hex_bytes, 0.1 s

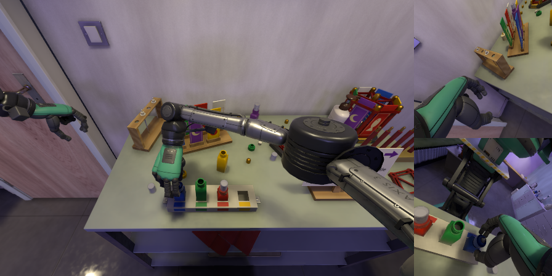R -90 461 266, -1 100 -1, -17 -1 -98, 36, tips 15 21 124, 23 72 125, 7 72 125, -10 40 66, -21 39 60. L -459 394 429, 0 100 1, -50 1 -86, 38, tips 15 -20 125, 23 -74 125, 6 -73 125, -10 -40 66, -21 -39 60. Base. Head 0 40. Camera 1361, 0 70 72, 100 0 0

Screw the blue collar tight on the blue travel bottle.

81C8058038198117F6AA07FE8298008007D98007FE7D58018008008008008008008008008008008008009B7800800800800800800800800800800800800800800800800800800800800
